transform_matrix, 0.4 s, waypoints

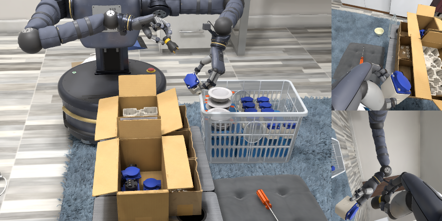R 383 231 621, 59 62 -51, -37 78 51, 15, tips 15 31 124, 22 60 126, 6 61 125, -10 43 56, -22 42 51. L 466 358 485, -5 -64 -76, -85 -38 37, 49, tips 16 -16 124, 23 -83 126, 6 -77 125, -10 -43 56, -22 -42 51. Camera 1984 111 1254, -86 7 -51, 7 100 1
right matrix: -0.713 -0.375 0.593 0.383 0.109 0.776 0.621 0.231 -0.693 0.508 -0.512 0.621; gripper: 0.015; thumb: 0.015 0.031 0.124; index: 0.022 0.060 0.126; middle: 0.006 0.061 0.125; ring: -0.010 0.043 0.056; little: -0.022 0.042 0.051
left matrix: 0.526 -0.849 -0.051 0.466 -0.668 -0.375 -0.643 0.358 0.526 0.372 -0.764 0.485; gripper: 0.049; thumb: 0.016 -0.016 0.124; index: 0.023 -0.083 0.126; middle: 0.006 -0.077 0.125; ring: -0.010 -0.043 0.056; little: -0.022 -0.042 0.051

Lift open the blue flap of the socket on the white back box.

right matrix: -0.712 -0.376 0.594 0.397 0.110 0.775 0.622 0.250 -0.694 0.508 -0.510 0.602; gripper: 0.001; thumb: 0.016 0.064 0.109; index: 0.021 0.041 0.118; middle: 0.005 0.044 0.116; little: -0.021 0.042 0.051
left matrix: 0.620 -0.769 -0.157 0.458 -0.708 -0.462 -0.534 0.350 0.339 0.442 -0.831 0.524; gripper: 0.035; thumb: 0.022 -0.066 0.103; index: 0.022 -0.052 0.118; middle: 0.005 -0.052 0.116
